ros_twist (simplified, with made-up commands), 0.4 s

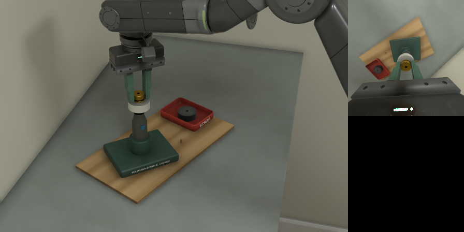R 682 -196 185, 0 0 -100, 78 63 0, 27. Camera 356 798 828, 20 -81 -56, -97 -24 0

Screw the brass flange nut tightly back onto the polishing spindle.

twist: {linear: {x: 0.000, y: 0.000, z: 0.000}, angular: {x: 0.00, y: 0.00, z: -2.25}}
gripper: {position: 0.000}
